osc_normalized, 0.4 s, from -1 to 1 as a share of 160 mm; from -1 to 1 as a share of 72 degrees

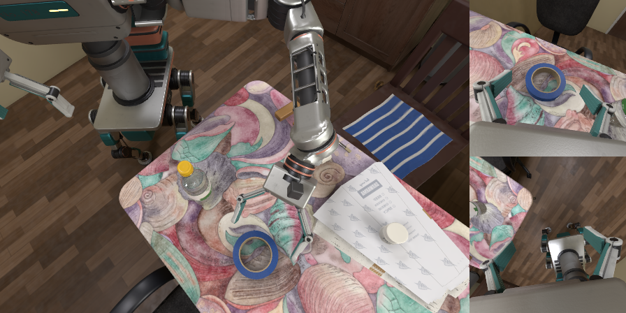R 486 94 278, 0 0 -100, 0 -100 0, 144. L 712 572 71, 71 -41 -57, -50 -86 0, 144. Camera 784 565 686, -42 -9 -90, -3 100 -9

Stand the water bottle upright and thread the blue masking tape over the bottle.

[0.000, 0.000, 0.000, 0.000, 0.000, 0.000, -1.00, 0.122, -0.086, -0.219, 0.000, 0.000, 0.000, -1.00]
